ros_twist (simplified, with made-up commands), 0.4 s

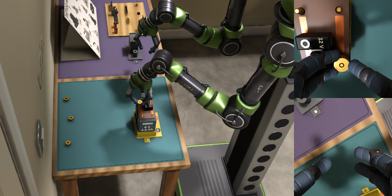R 422 -261 172, 0 0 -100, -90 44 0, 30, tips 0 -24 146, 12 23 147, -12 23 146. L 485 13 127, 0 0 -100, 99 -12 0, 11, tips 0 15 143, 12 -12 146, -12 -13 146. Base. Camera 677 1080 1365, -14 -65 -75, -99 14 6

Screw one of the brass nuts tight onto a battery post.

right_twist: {linear: {x: 0.000, y: 0.000, z: 0.000}, angular: {x: 0.00, y: 0.00, z: 0.00}}
right_gripper: {position: 0.030}
right_thumb: {thumb_x: 0.000, thumb_y: 0.000, thumb_z: 0.000}
right_index: {index_x: 0.000, index_y: 0.000, index_z: 0.000}
right_middle: {middle_x: 0.000, middle_y: 0.000, middle_z: 0.000}
left_twist: {linear: {x: 0.000, y: 0.000, z: 0.000}, angular: {x: 0.00, y: 0.00, z: 0.00}}
left_gripper: {position: 0.014}
left_thumb: {thumb_x: 0.000, thumb_y: 0.040, thumb_z: 0.014}
left_index: {index_x: 0.000, index_y: -0.035, index_z: 0.014}
left_middle: {middle_x: 0.000, middle_y: -0.042, middle_z: 0.016}
cmd_vel: {linear: {x: 0.000, y: 0.000}, angular: {z: 0.000}}
